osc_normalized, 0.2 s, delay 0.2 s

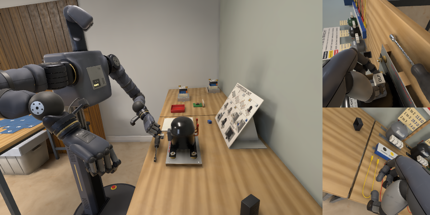R 430 -480 233, 0 0 -100, 100 0 0, 10, tips 17 29 106, 17 65 108, 6 43 75, -10 40 66, -22 39 60. L 444 6 87, 77 8 -63, -12 99 -1, 9, tips 15 -31 124, 15 -65 125, 7 -45 63, -10 -43 56, -22 -42 51. Base. Camera 712 -806 538, -28 90 -32, 96 27 -8

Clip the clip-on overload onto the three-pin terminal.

[0.000, 0.000, 0.000, 0.000, 0.000, 0.000, 0.79, 0.000, 0.000, 0.000, 0.000, 0.000, 0.000, 0.000, 0.000, 0.000, 0.000, 0.000, 0.000, 0.000, 0.000, 0.000, 0.035, 0.003, -0.002, 0.000, 0.000, 0.000, 1.00, 0.002, -0.006, 0.003, 0.000, 0.000, 0.000, 0.000, 0.000, 0.000, 0.000, 0.000, 0.000, 0.000, 0.000, 0.000, 0.000, 0.000, 0.000]
